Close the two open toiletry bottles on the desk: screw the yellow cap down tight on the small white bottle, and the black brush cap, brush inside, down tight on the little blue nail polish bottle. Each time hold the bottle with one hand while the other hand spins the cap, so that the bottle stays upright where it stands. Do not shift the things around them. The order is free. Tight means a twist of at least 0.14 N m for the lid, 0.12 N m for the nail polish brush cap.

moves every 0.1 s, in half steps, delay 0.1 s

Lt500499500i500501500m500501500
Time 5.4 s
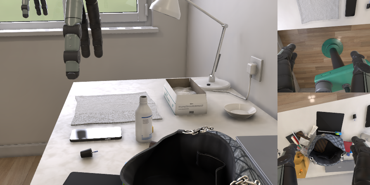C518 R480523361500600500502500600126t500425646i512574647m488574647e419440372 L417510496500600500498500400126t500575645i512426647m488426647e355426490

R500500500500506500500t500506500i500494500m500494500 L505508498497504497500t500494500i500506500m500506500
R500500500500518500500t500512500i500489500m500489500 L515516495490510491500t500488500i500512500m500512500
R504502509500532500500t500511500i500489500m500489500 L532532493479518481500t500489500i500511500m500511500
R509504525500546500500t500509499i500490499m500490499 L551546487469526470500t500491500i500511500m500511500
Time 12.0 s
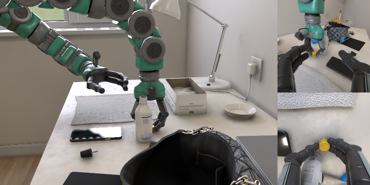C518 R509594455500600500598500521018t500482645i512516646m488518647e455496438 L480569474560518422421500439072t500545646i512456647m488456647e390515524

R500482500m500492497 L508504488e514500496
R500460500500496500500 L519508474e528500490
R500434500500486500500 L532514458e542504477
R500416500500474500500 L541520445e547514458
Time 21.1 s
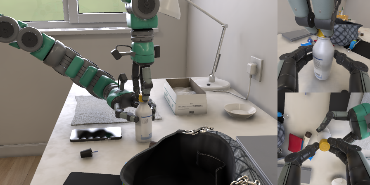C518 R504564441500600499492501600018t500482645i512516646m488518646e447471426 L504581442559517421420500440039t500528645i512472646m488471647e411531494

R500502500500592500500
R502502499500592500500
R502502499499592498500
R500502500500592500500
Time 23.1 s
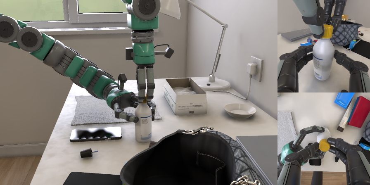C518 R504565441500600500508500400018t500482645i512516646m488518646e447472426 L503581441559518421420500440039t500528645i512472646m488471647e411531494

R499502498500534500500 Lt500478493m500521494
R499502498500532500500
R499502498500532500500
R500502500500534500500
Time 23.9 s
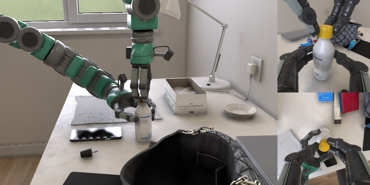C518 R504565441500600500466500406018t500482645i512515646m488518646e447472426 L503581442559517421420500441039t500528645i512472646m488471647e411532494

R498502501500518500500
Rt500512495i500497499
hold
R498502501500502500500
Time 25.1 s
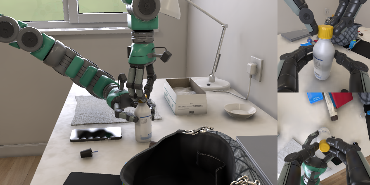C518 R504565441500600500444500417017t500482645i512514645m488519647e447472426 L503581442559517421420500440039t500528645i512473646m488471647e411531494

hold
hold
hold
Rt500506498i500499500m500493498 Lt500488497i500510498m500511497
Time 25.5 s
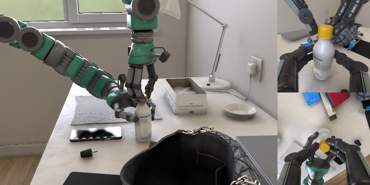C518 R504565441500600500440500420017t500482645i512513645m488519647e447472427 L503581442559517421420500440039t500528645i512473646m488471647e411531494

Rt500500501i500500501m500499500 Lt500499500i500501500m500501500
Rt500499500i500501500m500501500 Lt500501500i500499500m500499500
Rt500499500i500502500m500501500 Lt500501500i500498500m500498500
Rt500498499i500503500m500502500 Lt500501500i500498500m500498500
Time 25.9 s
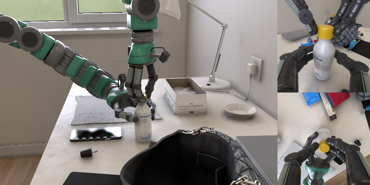C518 R504565441500600500439500421020t500480646i512514645m488521647e447472427 L503581442559517421420500440043t500531645i512471646m488470647e411531494

Rt500498499i500504500m500503500 Lt500502500i500497500m500497500
Rt500492500i500512501m500507500 Lt500509500i500492500m500492500
Rt500493500m500505500 Lt500511500i500489500m500490500
Lt500508500
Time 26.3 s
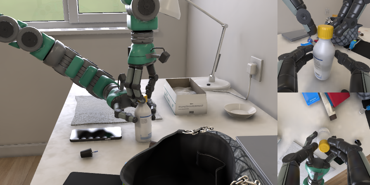C518 R504565441500600500439500421031t500475645i512521646m488525647e447472427 L504581442559517421420500440054t500536645i512466646m488465647e411531494

hold
hold
hold
hold
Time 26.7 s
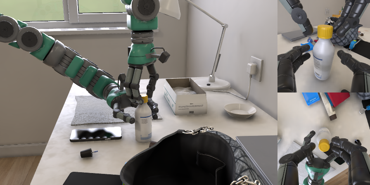C518 R504565441500600500439500421038t500472645i512526646m488527647e447472427 L504581442559517421420500440065t500542645i512459646m488459647e411531494

hold
R500484500t500504501i500497501m500497500 L490494513t500494500i500506500m500506500
R502468499t500504500i500497500m500495499 L481488526t500489500i500511500m500511500
R508458494498496495500t500501500i500499500m500497500 L472480536t500488500i500512500m500512500
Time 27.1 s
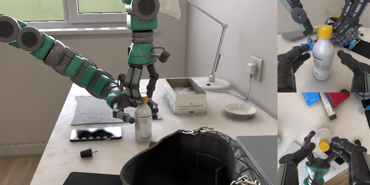C518 R504563441500600500439500421035t500473645i512525647m488525647e446470426 L502580444559517421420500440060t500539645i512462646m488462647e409529496

R521464489494488485500t500503499i500497499m500497499 L467480540505502498500t500489500i500511500m500512500
R544492476487476475500t500501500i500499500m500501500 L472484547522502490500t500494499i500505499m500505499
R564526466481468467500m500501500 L479490546540506482500t500499500i500501500m500502500
R575546456476466465500 L486492543555510476500t500498500i500501500m500502500
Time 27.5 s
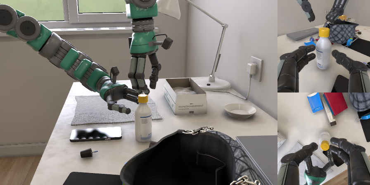C518 R511559438512599494449502414030t500476645i512523646m488523646e444469427 L497577452560522423420510440036t500527645i512473646m488474646e405520504

R577550456477468467500 L491500539560512474500t500490498i500507499m500508499
R578548455475470467500 L495504539561512475500t500499500i500501500m500502500
R577550457473472468500 L494502542562516477500t500497500i500503500m500503500
R575552456471472469500 L492504547563518479500t500504502i500499501m500498501
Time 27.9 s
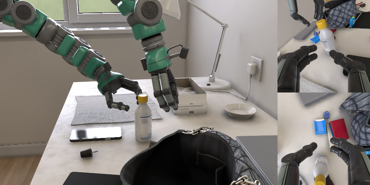C518 R529570427539590481471493405031t500476645i512523646m488524646e447478428 L495577462560544433422551463029t500523645i512476646m488477646e402509506

R575552456469472470500 L491504550563520479500t500503501
R565544463470474472500 L493504549562524482500m500498500
R553534470474478474500 L493506549561526484500
R537526480478482479500 L494506551559526485500
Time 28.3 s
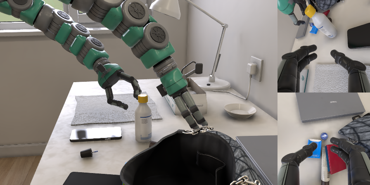C518 R542578420556578473484478404031t500476645i512523646m488524646e450491428 L494579472558559444427569498033t500526646i512476647m488476647e401500509

R523520488485488485500 L493502549560528487500
R510510493492494492500 L494502551561530489500
L493504549560534491500
L491506550559534494500
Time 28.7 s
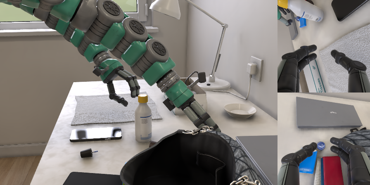C518 R546581417564571470489470405031t500476645i512523646m488524646e450496428 L492580482555574461439568541033t500526646i512476647m488475647e402491508

L491508550557536497500
L492506547556536499500
L495506544555538502500
L495506539556540504500
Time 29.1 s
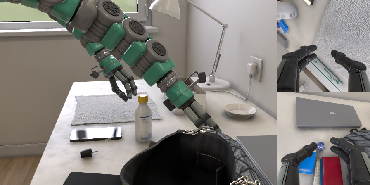C518 R546581417564571470489470405031t500476645i512523646m488524646e450496428 L491581494549585482460541582033t500526646i512476647m488475647e404486505

L495506533553538505500
L496504526546534506500
L497502523538528507500
L498502516528522505500
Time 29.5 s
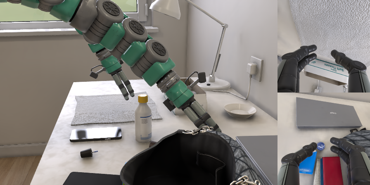C518 R546581417564571470489470405031t500476645i512523646m488524646e450496428 L490582500544590498480512597033t500526646i512476647m488475647e406485498

L498502510519514505500
hold
L501500502503502501500
hold
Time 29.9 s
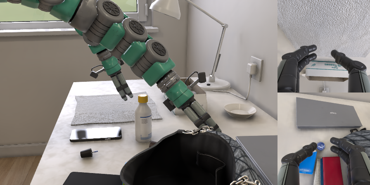C518 R546581417564571470489470405031t500476645i512523646m488524646e450496428 L489583502542591505489500599033t500526646i512476647m488475647e407485496

hold
R507514497
R515526494
R516534493
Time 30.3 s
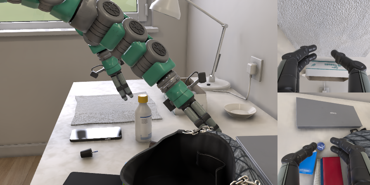C518 R548584416564571470489470405031t500476645i512523646m488524646e452499427 L490583502542591505489500599033t500526646i512476647m488475647e407485496

R515532495
R509530496
R505526496
R501514497
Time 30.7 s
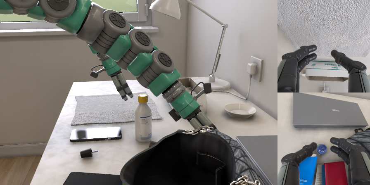C518 R550589416564571470489470405031t500476645i512523646m488524646e454505425 L490583502542591505489500599033t500526646i512476647m488475647e407485497

hold
hold
hold
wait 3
Rt500502500i500497500m500498500
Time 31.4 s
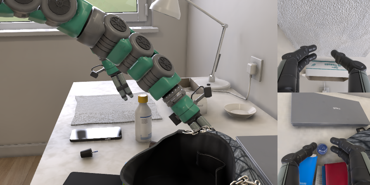C518 R550590416564571470489470405031t500476645i512523646m488524646e454505425 L490583502542591504489500599033t500526646i512476647m488475647e407485497

Rt500504500i500495500m500495500
Rt500504500
Rt500504500i500495500m500495500
Rt500504500i500495500m500495500
Rt500504500i500495500m500495500
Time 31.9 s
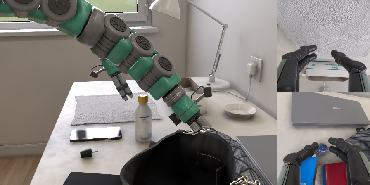C518 R550590416564571470489470405020t500481645i512517647m488518646e454505425 L490583502542591505489500599033t500526646i512476647m488475647e407485497

Rt500504500i500495500m500495500
Rt500504500i500495500m500495500
Rt500504500i500495500m500495500
Rt500505500i500495500m500501500
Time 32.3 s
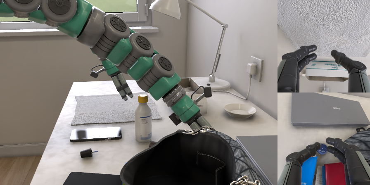C518 R550590416564571470489470405011t500485645i512512647m488514647e454505425 L490583502542591504489500599033t500526646i512476647m488475647e407485497

Rt500505500i500495500
Rt500505500i500495500m500501499
Rt500505500i500496500
Rt500505500
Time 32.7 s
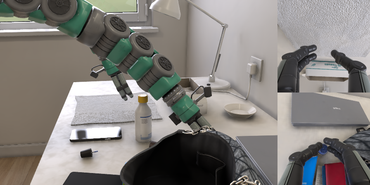C518 R550590416564571470489470405004t500490646i512506647m488516647e454505425 L490583502542591505489500599033t500526646i512476647m488475647e407485497

Rt500502499i500499499m500497499
Rt500504497i500497498m500494498
hold
Rt500502499i500499500m500495499
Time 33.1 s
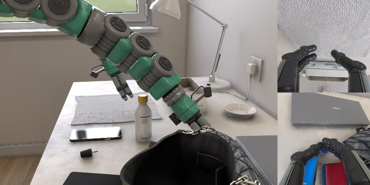C518 R550590416564571470489470405000t500492645i512503646m488516647e454505425 L490583502542591504489500599033t500526646i512476647m488475647e407485497

Rm500496499
hold
hold
R500484500
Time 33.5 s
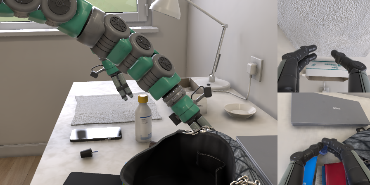C518 R550590415564571470489470405001t500491645i512503646m488515647e454505425 L490583502542591505489500599033t500526646i512476647m488475647e407485497

R497464499
R487448499
R473440499
R468422501
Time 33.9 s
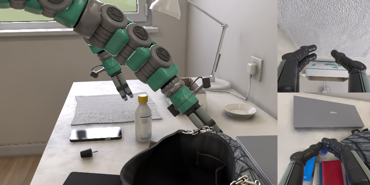C518 R547581415564571470489470405001t500491645i512503646m488515647e451496427 L490583502542591504489500599033t500526646i512476647m488475647e407485497

R465404504500498500500
R456402504t500504498i500499499m500495498
R446404506i500498499
R427422508499498503500t500505498
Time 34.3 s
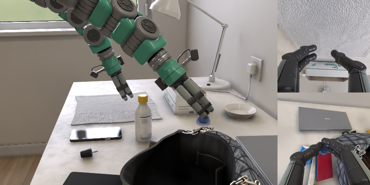C518 R538561416565570471490470405000t500492645i512502645m488515646e440478430 L490583502542591504489500599033t500526646i512476647m488475647e407485497

R408446510499496503500i500498499m500494498
R396468513
R391488510499498503500
R390500513500498504500
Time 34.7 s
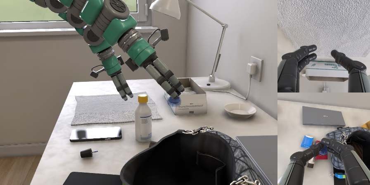C518 R518554419566570473493470405000t500492645i512502645m488514646e422466437 L490583502542591504489500599033t500526646i512476647m488475647e407485497

R391502510500498504500
R396520513500496504500
R404534511
R422556510501498502500
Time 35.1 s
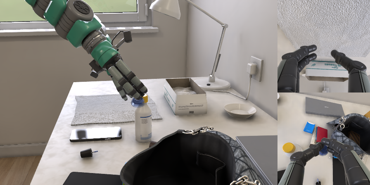C518 R497557421567570475496470405000t500492645i512502645m488514646e405465447 L490583502542591504489500599033t500526646i512476647m488475647e407485497

R437570506
R454582505
R465586504499498503500
R478580505
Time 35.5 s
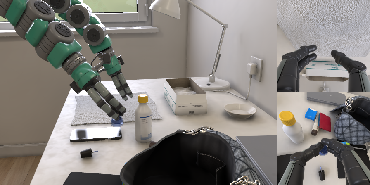C518 R486573422567570475496470405000t500492645i512502645m488514646e398480457 L490583502542591505489500599033t500526646i512476647m488475647e407485497

R488572503
R502554504
R510534502
R509518500t500504499m500495499
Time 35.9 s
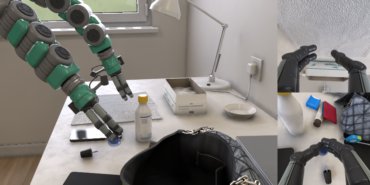C518 R486585423567570475497469405000t500492645i512502645m488514646e399491461 L490583502542591505489500599033t500526646i512476647m488475647e407485497

Rt500502499i500500501m500496499
R500500500t500501499m500497499
hold
R500502500
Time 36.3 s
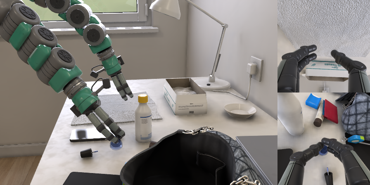C518 R486585423567570475497470405000t500491645i512502646m488514646e400492460 L490583502542591505489500599033t500526646i512476647m488475647e407485497

R501510502
R501518502
R501522502
R501520502
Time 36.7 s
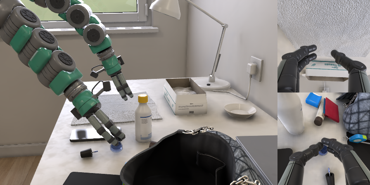C518 R486589423566571475497469405000t500491645i512502646m488514646e400495461 L490583502542591505489500599033t500526646i512476647m488475647e407485497

R501512502
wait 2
R500500500t500501500m500498500
Rt500499500m500499500
Ri500501500m500501500
Rt500498500i500502500m500502500
Rt500497500i500503500m500503500
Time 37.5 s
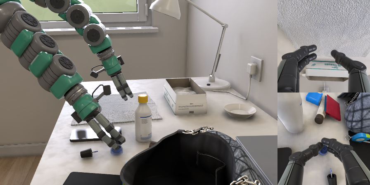C518 R486590423566571475497469405002t500490645i512503646m488515646e400497461 L490583502542591504489500599033t500526646i512476647m488475647e407485497

Rt500497500i500504500m500503500
Rt500490500i500513500m500509500
Rt500483500i500519500m500512500
Rt500487500m500509500
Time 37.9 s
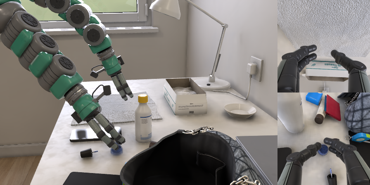C518 R486590423566571475497470405022t500480645i512514646m488523647e400497461 L490583502542591504489500599033t500526646i512476647m488475647e407485497

Rt500494500m500503500
Rt500500501m500498500
Rm500497500
Rt500501500
hold
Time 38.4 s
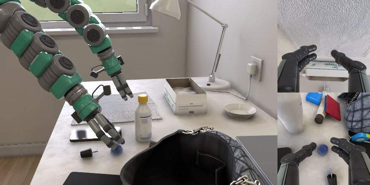C518 R486590423566570475497470405032t500475645i512524646m488524647e400497461 L490583502542591504489500599033t500526646i512476647m488475647e407485497

Rm500499500
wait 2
R493484503
R486466504
R483452501497494503500
R484450494491488508500m500501500
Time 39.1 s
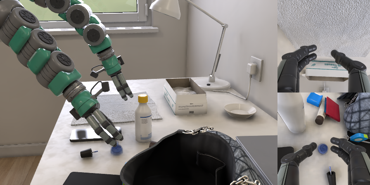C518 R485585424567570476498470405032t500475645i512524646m488524647e398490461 L490583502542591504489500599033t500526646i512476647m488475647e407485497

R493458484476474515500
R505468481466460522500
R509478481461450526500
R508484483461448526500
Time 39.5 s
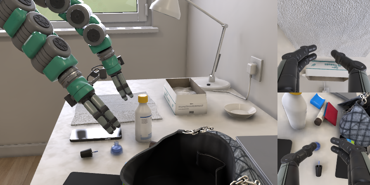C518 R484577421563574477522454414032t500475645i512524646m488525647e402477453 L490583502542591504489500599033t500526646i512476647m488475647e407485497

R506486484461446526500
R506488484463446525500
R506486484466444526500
R507486486466444526500 L498500496
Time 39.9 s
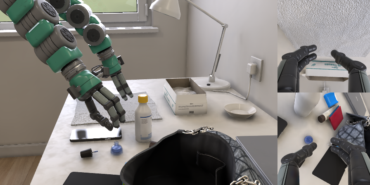C518 R485575418557580480560443444032t500475645i512524646m488525647e410467440 L490583502542591504489500599033t500526646i512476647m488475647e407485497

R509486485467444523500e538460418 L494500481
R508486488468442523500e534468418 L489500461
R505486487468442523500e532474408 L481500432
R505486487468440523500e529484402 L474500406
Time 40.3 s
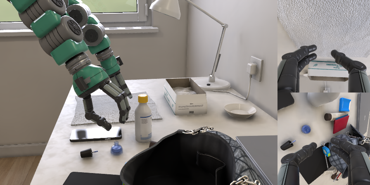C518 R486572415550585483584448488032t500475645i512524646m488525647e417459421 L488582497542591505489500599033t500526646i512476647m488475647e405483491

R507488486470440522500e524494405 L472500392
R507486486473440523500e517502414 L473500389
R507486486472438521500e513506425 L471500388
R505488487474436520500e508510438 L471500388
